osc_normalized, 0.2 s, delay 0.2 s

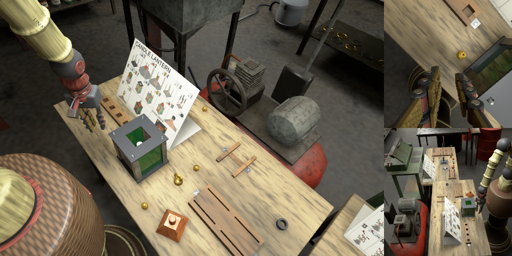R 374 136 182, 5 4 -100, 62 -79 0, 23. Camera 139 -424 863, 51 34 -79, 61 -79 6

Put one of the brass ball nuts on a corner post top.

[0.030, 0.025, -0.063, 0.003, -0.051, -0.314, 0.42]
